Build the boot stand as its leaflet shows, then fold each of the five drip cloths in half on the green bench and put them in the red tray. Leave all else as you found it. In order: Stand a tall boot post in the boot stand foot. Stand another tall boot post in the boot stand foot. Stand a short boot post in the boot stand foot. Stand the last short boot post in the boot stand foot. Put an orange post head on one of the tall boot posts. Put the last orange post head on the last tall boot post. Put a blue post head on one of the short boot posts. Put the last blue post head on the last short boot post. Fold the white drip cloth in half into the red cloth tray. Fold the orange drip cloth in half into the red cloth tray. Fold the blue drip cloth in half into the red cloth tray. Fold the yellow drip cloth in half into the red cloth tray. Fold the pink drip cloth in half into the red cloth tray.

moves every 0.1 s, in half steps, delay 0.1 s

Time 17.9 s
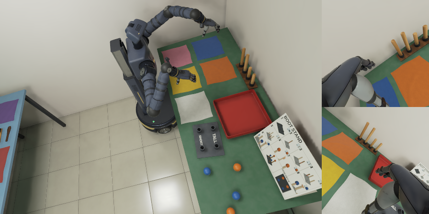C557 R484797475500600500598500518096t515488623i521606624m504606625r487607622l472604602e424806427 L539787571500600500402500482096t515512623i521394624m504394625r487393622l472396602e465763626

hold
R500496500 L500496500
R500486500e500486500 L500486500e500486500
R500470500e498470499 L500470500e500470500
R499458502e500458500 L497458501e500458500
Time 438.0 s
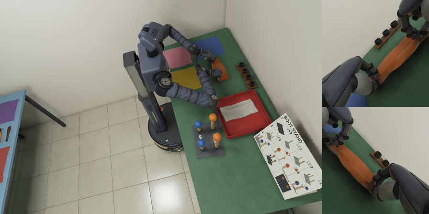C557 R546860523524597504588476541000t518548621i523560625m507555625r490543556l478542551e523805431 L538861567524597504403524507000t518453620i523439626m506442624r490457556l478458551e454809631

R540436509499502508500e519452505 L541440509498502506500
R538428512499504508500e519452512 L543434512499504508500
R529424515500506506500e518456522 L541430516499506508500
R521424517498510506500e517458528 L537430520500510506500
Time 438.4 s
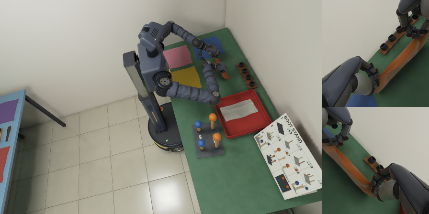C557 R555846525518598503590482540000t518548621i523560625m507555625r490543556l478542551e527796433 L547847569519598503402518508000t518453620i523439626m506442624r490457556l478458551e461802631

R511426521499516504500e516464538 L533430525500514504500
R502428529499520504500e514470548 L531434531499520504500
R493436536499524502500e512470564 L531440537499526502500
R487442540499528502500 L532446540500528500500
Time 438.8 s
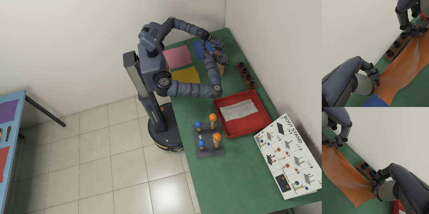C557 R557830530515599501594486530000t518548621i523560625m507555625r490543556l478542551e530788441 L555833574515599501403514518000t518453620i523439626m506442624r490457556l478458551e464794633

R484452543500530500500 L530454539500530500500
R482460542500530500500 L526460538500528500500
R484468537500526500500 L522466532500526500500
R486474531500520500500e496472556 L519472524500522500500i498519493
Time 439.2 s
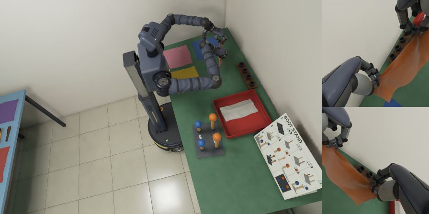C557 R554820539514599498599486509000t518548621i523561625m507555624r490543556l478542551e531783457 L561823583514599498408514538000t518453620i523439626m506442624r490457556l478458551e464788635

R490482522500514500500e497466542 L513480516500516500500
R492486514498510499500e497472531 L508486512500510500500i497519493
R495492507500506500500e498484516 L504494506500506500500m499510495
Lt500482491
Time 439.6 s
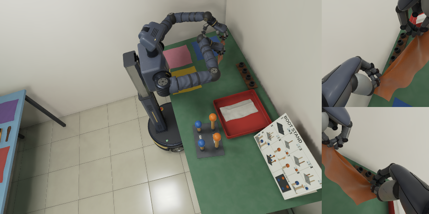C557 R552815544513599496599486498000t518548621i523561625m507555624r490543556l478542551e530778466 L564818587514599496414514549000t518453621i525440626m506443623r490457556l478458551e466786634

L500500500
hold
hold
hold
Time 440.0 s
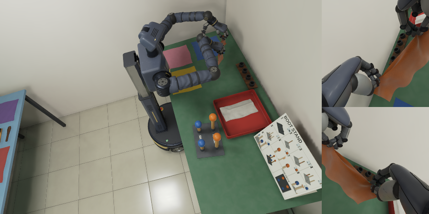C557 R552815544513599496599486497000t518548621i523561625m507555624r490543556l478542551e530777467 L564818587514599496415514550000t517453621i524440626m505443623r490457556l478458551e466786634

L499502502
L499502502
hold
L499500502
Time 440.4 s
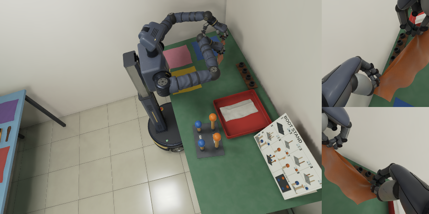C557 R552815544513599496599486497000t518548621i523561625m507555624r490543556l478542551e530777467 L564818587514599496415514550000t517453621i524440626m505443623r490457556l478458551e466786634

hold
hold
hold
hold
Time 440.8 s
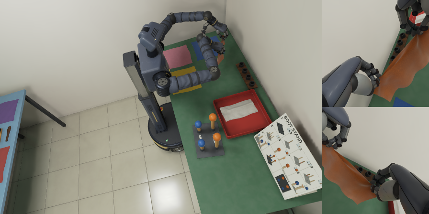C557 R552815544513599496599486497000t518548621i523561625m507555624r490543556l478542551e530777467 L564818587514599496415514550000t517453621i524440626m505443623r490457556l478458551e466786634

hold
hold
B500500494
B500500484
B500500472
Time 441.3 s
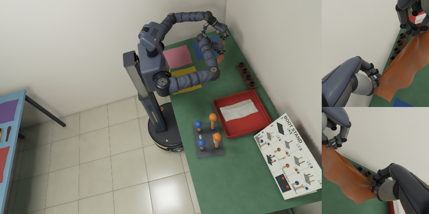C557 R552815543513599496599486496000t518548621i523561625m507555624r490543556l478542551e530777466 L565818586514599495415514551000t517453621i524440626m505443623r490457556l478458551e467786634

L502500494 B500500462
R502500494 B500500452
B500500443
L501498498 B500500435
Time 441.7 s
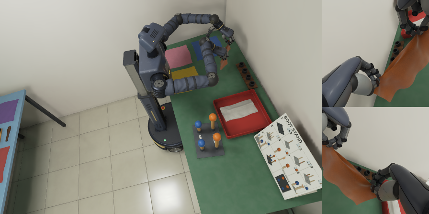C557 R556815527513599494598486484000t518548621i523561625m507555624r490543556l478542551e525777455 L574818568513599494422514561000t517453621i524440626m505443623r490457556l478458551e481786629

B500500429
R499500497500502500500 Li497518493 B500500424
B500500421
L499500497 B500500420
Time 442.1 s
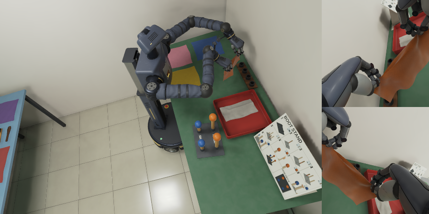C557 R558815498511599491592486462000t518548621i523561625m507554624r490543556l478542551e513777435 L585818534511599491437514576000t517453621i524440626m505443623r490457556l478458551e506786614

Lm501510495 B500500421
R498498499 B500500423
B500500426
B500500431
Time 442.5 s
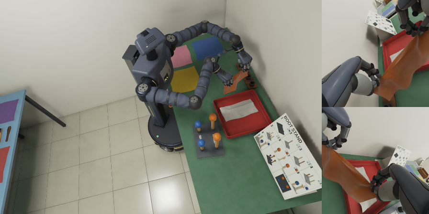C557 R554815466509599489580487442000t518548621i523561625m507554624r490543556l478542551e495777416 L588818495509599489456514589000t518453621i525441626m507443623r490457556l478458551e530786592

L499498502 B500500438
B500500446
B500500456
L501500503 B500500466
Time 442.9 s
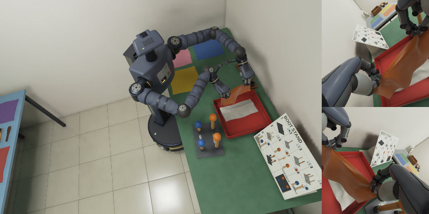C557 R545815444507599488569487429000t518548621i523561625m507554624r490543556l478542551e478777404 L584818466507599488473514595000t518453621i525441626m507443624r490457556l478458551e545786570

R501500503 B500500477
R500500504 L502500505 B500500488
R500500504500498500500
hold
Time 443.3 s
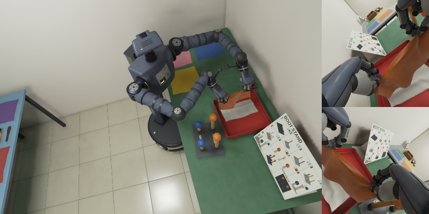C557 R542815437506599487565487425000t518548621i523561625m507554624r490543556l478542551e470777400 L582818457506599487478514597000t518453621i525441626m507443624r490457556l478458551e549786561

hold
hold
hold
hold
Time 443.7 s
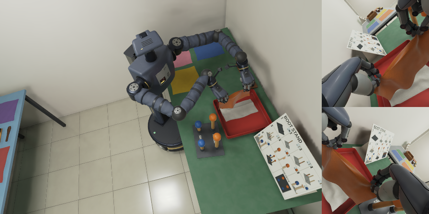C557 R542815437506599487565487425000t518548621i523561625m507554624r490543556l478542551e470777400 L582818457506599487478514597000t518453621i525441626m507443624r490457556l478458551e549786561

hold
hold
hold
hold
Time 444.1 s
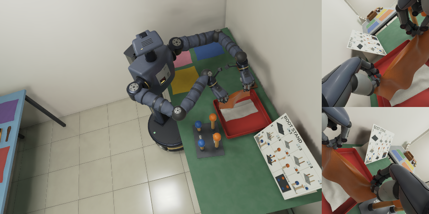C557 R542815437506599487565486425000t518548621i523561625m507554624r490543556l478542551e470777400 L582818457506599487478514597000t518453621i525441626m507443624r490457556l478458551e549786561

hold
hold
hold
hold
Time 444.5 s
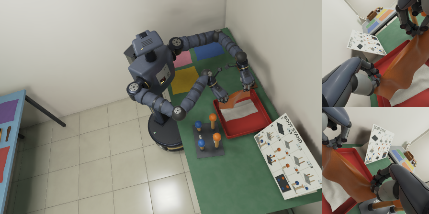C557 R542815437506599487565486425000t518548621i523561625m507554624r490543556l478542551e470777400 L582818457506599487478514597000t518453621i525441626m507443624r490457556l478458551e549786561

hold
hold
hold
hold
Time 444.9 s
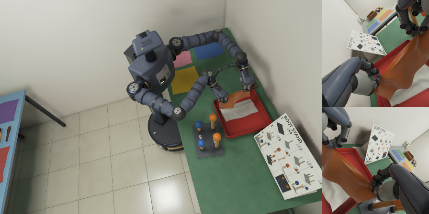C557 R542815437506599487565487425000t518548621i523561625m507554624r490543556l478542551e470777400 L582818457506599487478514597000t518453621i525441626m507443624r490457556l478458551e549786561

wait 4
R501502496 L502502494
R504504491498502499500 L507504488498502499500
R508508484496504499500 L510508480496504499500
R510512478494506498500 L512512473496506499500
R514514475495506496500 L517514466495506496500
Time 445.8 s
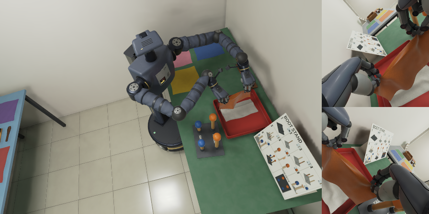C557 R543816436506599486564485425000t518548621i523561625m507554624r490543556l478542551e470777400 L583819455506599486479515597000t518453621i525441626m507443624r490457556l478458551e550787559

R515516471495506496500 L519514460493506495500
R516516468494508498500 L520516458493508497500t501481491
R516518468493508497500 L523516457493508497500
R518518468493508497500 L523518457493508495500
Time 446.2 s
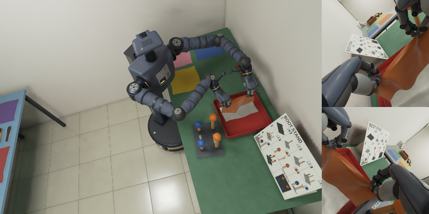C557 R546819430508598482561481423000t518548621i523561625m507554624r490543556l478542551e470779400 L586822448508598482484519597000t518453621i525441626m507443624r490457556l478458551e551790552

R516518468493508497500 L521518457493508495500i496518493m498511495
R516516468493508497500 L521518457494508498500
R517516466493508495500 L521518457494508498500m499511495
R517518466493508495500e501500503 L523518457493506497500
